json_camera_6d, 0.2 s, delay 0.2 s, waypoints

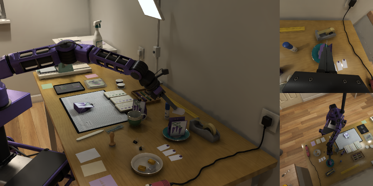R 157 64 1199, 67 67 33, 19 28 -94, 0. Camera 710, 1 -91 -41
{"arm": {"position": [0.157, 0.064, 1.199], "rotation": [0.719, -0.692, -0.059, 0.190, 0.278, -0.941], "gripper": 0.000}}

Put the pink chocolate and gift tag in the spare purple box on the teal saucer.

{"arm": {"position": [0.157, 0.085, 1.206], "rotation": [0.718, -0.693, -0.057, 0.197, 0.280, -0.940], "gripper": 0.000}}
